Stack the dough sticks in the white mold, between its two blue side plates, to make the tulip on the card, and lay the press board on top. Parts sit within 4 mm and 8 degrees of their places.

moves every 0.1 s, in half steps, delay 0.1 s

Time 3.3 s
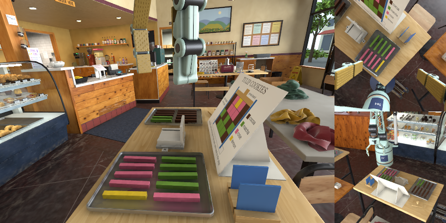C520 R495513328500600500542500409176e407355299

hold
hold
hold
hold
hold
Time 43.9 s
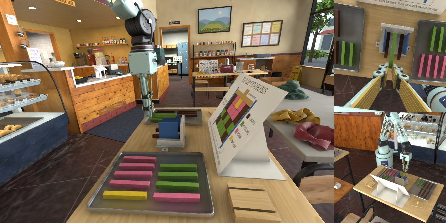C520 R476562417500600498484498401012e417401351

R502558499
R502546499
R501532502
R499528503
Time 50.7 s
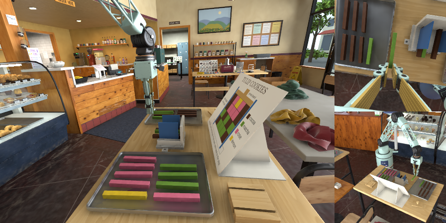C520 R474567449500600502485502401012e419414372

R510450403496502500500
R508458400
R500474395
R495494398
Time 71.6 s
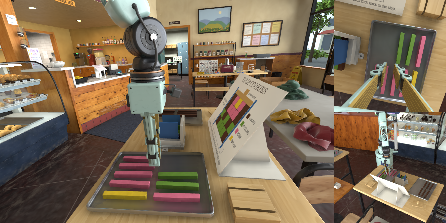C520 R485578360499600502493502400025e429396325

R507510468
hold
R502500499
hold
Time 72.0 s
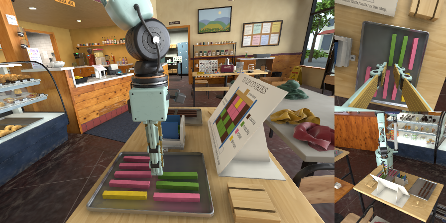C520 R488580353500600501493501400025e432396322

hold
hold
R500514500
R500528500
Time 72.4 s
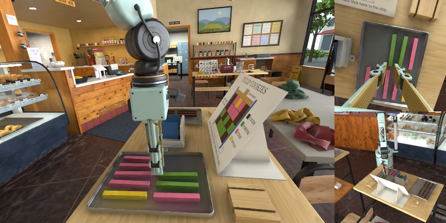C520 R488580353500600500493500400025e431396323

R500532500
R500524500
R500512500
R500506500
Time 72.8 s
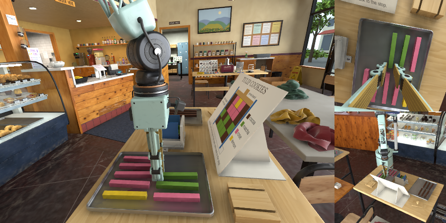C520 R488586353500600500493500400025e436399325

hold
R500500500500500500485
hold
R500500500
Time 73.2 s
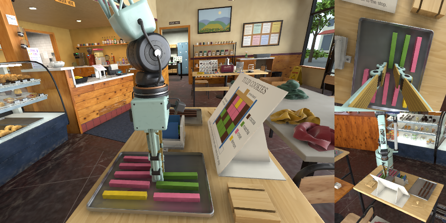C520 R488587353500600500493500400025e436400325

hold
hold
hold
R500498500
R500486500
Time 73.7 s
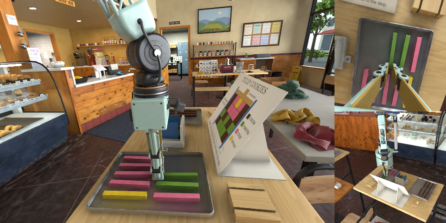C520 R488587353500600500493500400012e436400325

R500474500
R499464498
R500462500
R500476500
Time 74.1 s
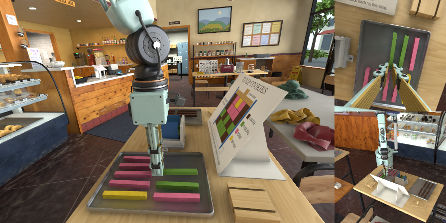C520 R488583353500600500493500400012e432397323

hold
hold
hold
R495484531500502500500
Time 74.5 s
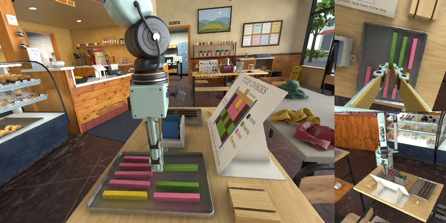C520 R488579353500600500493500400012e430396322

R486468562500504500500
R480458584500504500500
R480458591500504500500
R480456596501504502500
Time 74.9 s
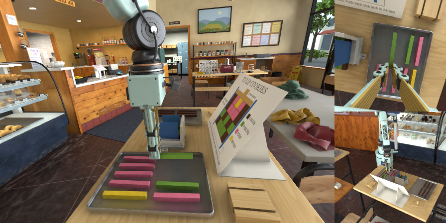C520 R485573364501600499491500400012e425394326

R478454597503506501500
R479456594503506501500
R477456595503506501500
R481462597504504502500
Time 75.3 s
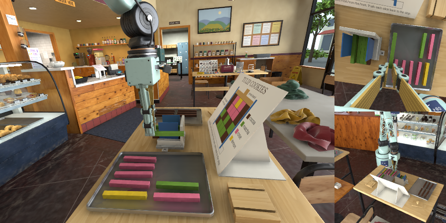C520 R480563385501600499487499401012e417393333

R485472600504502502500
R493494593
R497518576
R500546539
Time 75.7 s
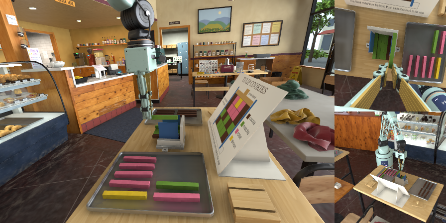C520 R477557405501600498485498401012e414395342

R500564504
R500562488
R501550490504502500500
R504536488
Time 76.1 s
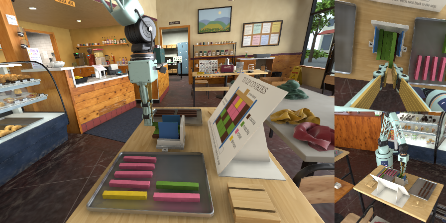C520 R476568410500600499485499401012e419401349

R511528487
R512520488
R511518491
R510512494
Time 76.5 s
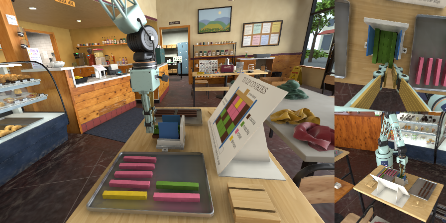C520 R478575407500600500484500401012e423403350

R509506495
hold
hold
hold
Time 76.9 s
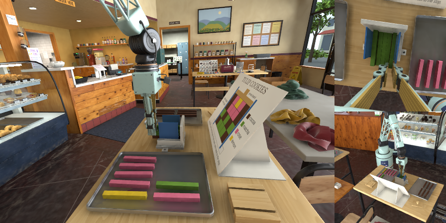C520 R480577406500600500484500401012e425404350

R500502500500500500509
hold
hold
hold
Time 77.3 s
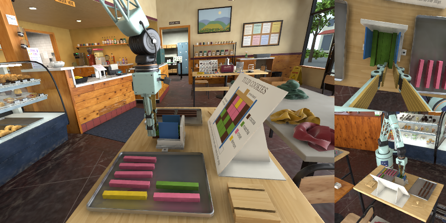C520 R480577406500600500484500401021e425404350

R490498503
R471496506
R468494524499500498504
R482498552
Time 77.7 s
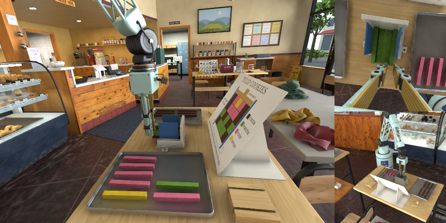C520 R477577407500600500484500401021e423403351

R497502581498498501500
R502504597
R501502604
R502502606503498501500
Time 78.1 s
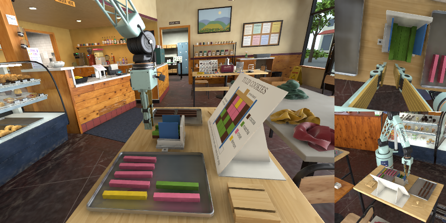C520 R475576422500600499485499401025e422407360

R502502606
R502502606
R501504607
R502504606
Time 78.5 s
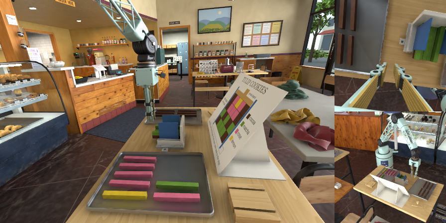C520 R475577448499600498485498401025e422417373

R502504606
R502504606506498499500
R502506601
R501510592
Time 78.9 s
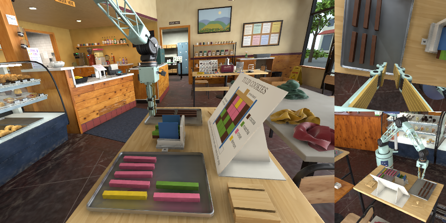C520 R475577470499600498486498401025e422428386

R502514578503500498500
R501516560
R501512537
hold
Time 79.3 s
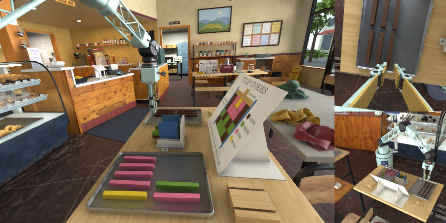C520 R475580486500600498486498401025e423439396

R501500502
hold
hold
R502514499
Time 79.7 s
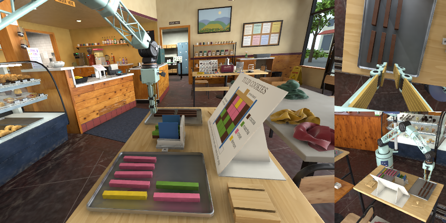C520 R475580487500600500486500401025e423440397

R503528501
R501532502
R500522500
R499514498
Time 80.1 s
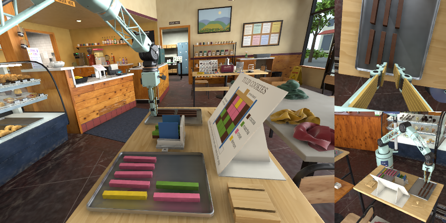C520 R475585487500600500486500401025e424442398

hold
R500502500
hold
R500500500500500500485
R500500500
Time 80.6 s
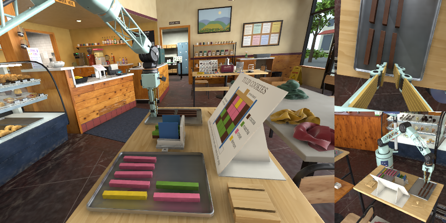C520 R475587487500600500486500401025e424442398

hold
hold
hold
hold
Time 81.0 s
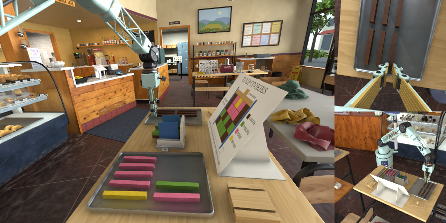C520 R475587487500600500486500401013e424442398

R500492500
R500480500
R500468500
R500462500
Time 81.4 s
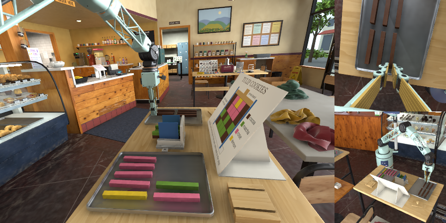C520 R475584486500600500486500401012e423442398

R500468500
R500482500
hold
hold
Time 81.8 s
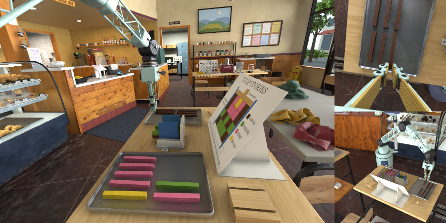C520 R475578487500600500486500401012e422439396

hold
R500488469
R502476436
R504462414
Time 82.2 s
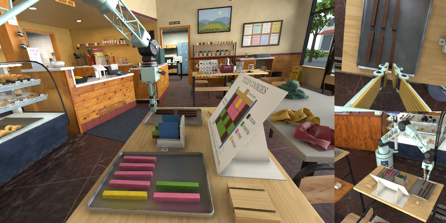C520 R475578482500600500486500401012e422437395

R503460407
R501460404498502501500
R502458401
R502460401
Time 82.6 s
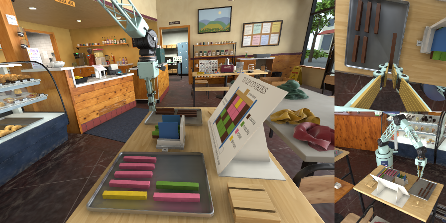C520 R476570465501600502486502401012e421422380

R502460401
R503460403
R504462402495502503500
R502468401
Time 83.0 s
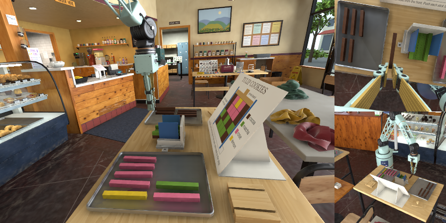C520 R477562444501600502485502401012e418409365

R500480402
R495498410
R495520426
R499546459
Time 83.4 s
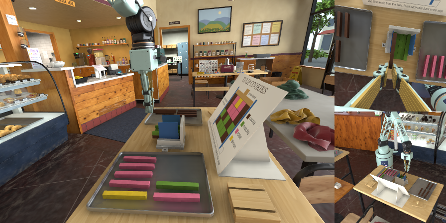C520 R477558421500600502485502401012e416400351

R501560486
R499560498
R498546501
R499534503
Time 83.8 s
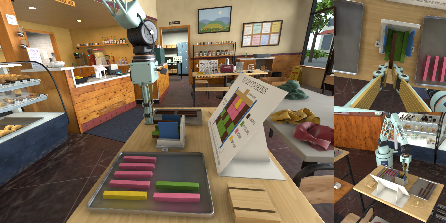C520 R477569418500600500485500401012e420403353

R500528504
R501518506
R501514506
R502510503
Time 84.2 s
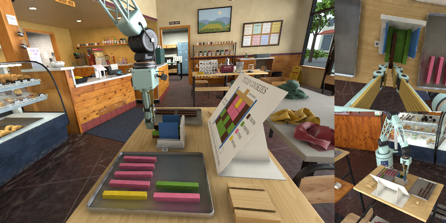C520 R477575419500600500485500401012e422406357

R500508500
hold
R500502500502500499509
hold
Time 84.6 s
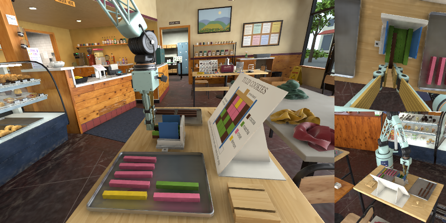C520 R477577419500600500485500401012e423407358

hold
R499500498
R495500499
R477500504
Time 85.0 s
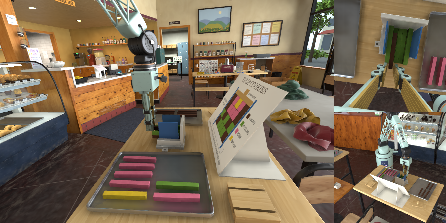C520 R477577419500600500485500401021e423407357

R461500509
R471498517
R495498524
R523500514
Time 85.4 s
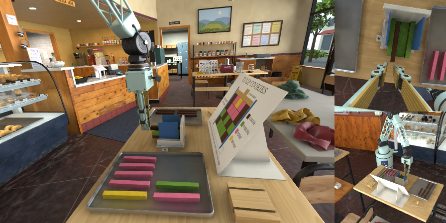C520 R471576421501600500485501401021e419406358

R537500499
R534500494
R521500497
R511500498
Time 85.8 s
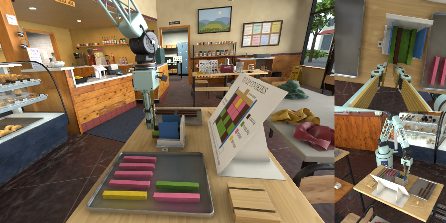C520 R477576422500600500485500401021e423408359

R503500498
hold
hold
R494498501
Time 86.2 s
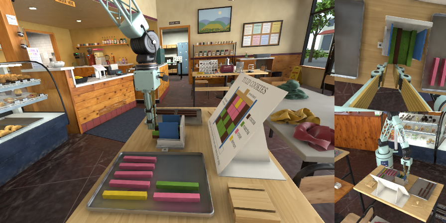C520 R478576422500600500485500401021e424408359

R489496509500500500504
R493498535
R502502566
R515504591
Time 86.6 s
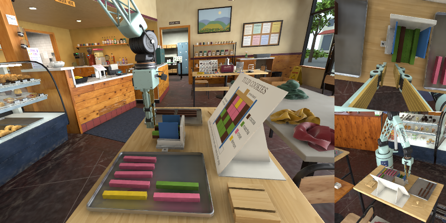C520 R477576427500600501485501401025e423408360

R527504600500498500500
R542504598
R553504592
R565504585
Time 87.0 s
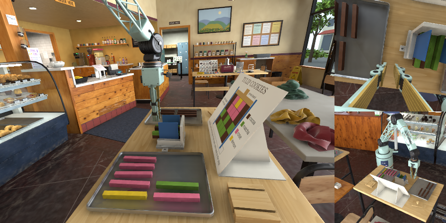C520 R482576445500600499485499401025e426419373

R571504581503498498500
R575504579
R575504579
R568508576
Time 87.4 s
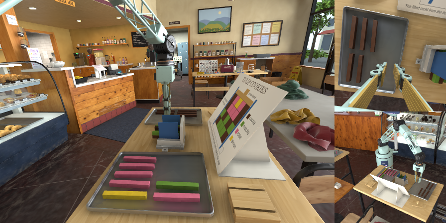C520 R498577465499600498486498401025e434434383

R557514568
R540518555
R526516540
R515510521
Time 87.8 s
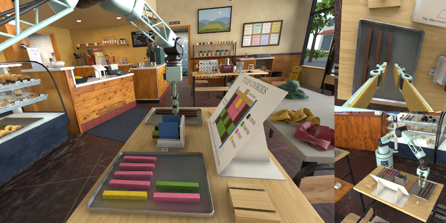C520 R508579479499600498486498401025e442450393

R506502506
hold
hold
R503516501
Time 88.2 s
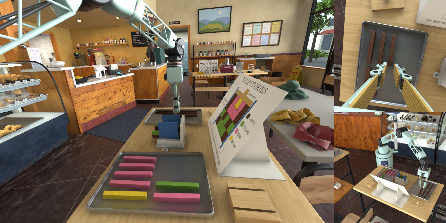C520 R509580481500600500486500401025e442453394

R503530501
R500532500
R499522498
R500512500
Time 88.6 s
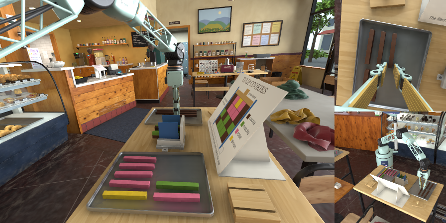C520 R510585481500600500486500401025e443455395

R501508502
hold
R500500500500500500485
hold
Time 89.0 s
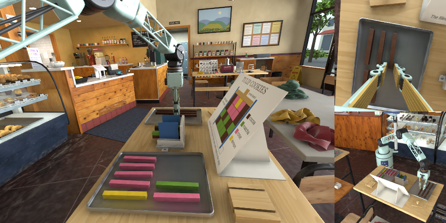C520 R510587481500600500486500401025e443455395

hold
hold
R500494500
R500480500
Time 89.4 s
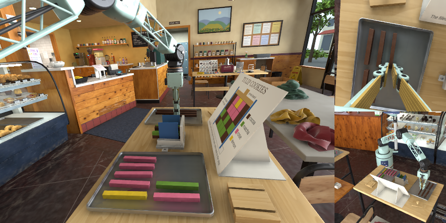C520 R510587481500600500486500401012e443455395

R500466500
R500460500
R500468500
hold
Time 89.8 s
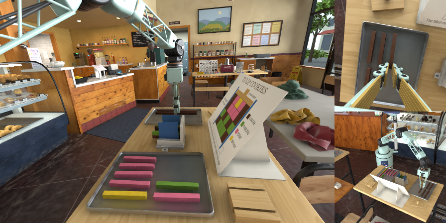C520 R510580481500600500486500401012e442452394

R500498500
hold
hold
R483488471
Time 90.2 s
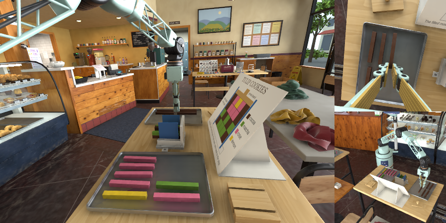C520 R509578481500600500486500401012e442452393

R464474440
R454458418
R451458413
R446458409
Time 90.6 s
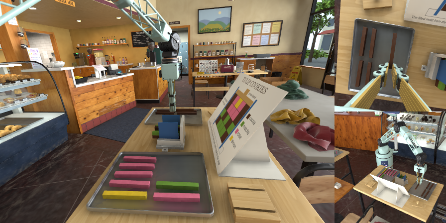C520 R504574470501600501486501401012e437438385

R445454407497502502500
R446458409
R446458409
R447458408
